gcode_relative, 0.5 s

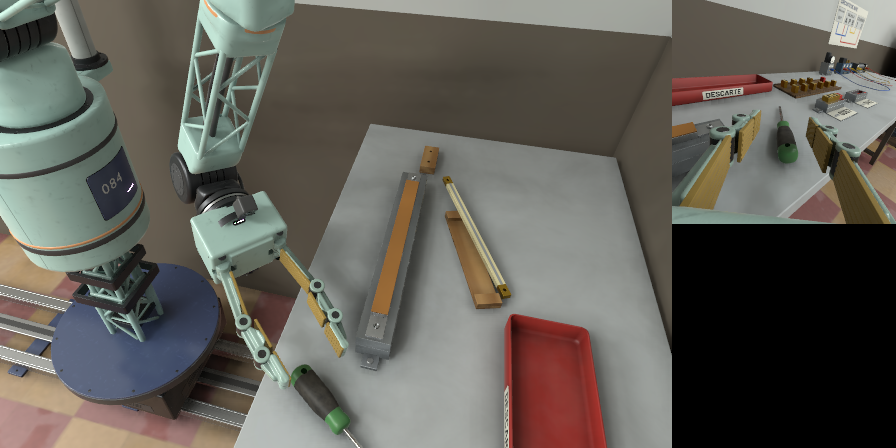R 689 -335 63, 72 -65 -25, -67 -74 0, 73. Camera 815 -641 600, -20 70 -68, 96 27 -1

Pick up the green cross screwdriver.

G91 G1 X10.7 Y-11.5 Z-32.1 A-5.6 B-6.1 C-0.2 S73.2
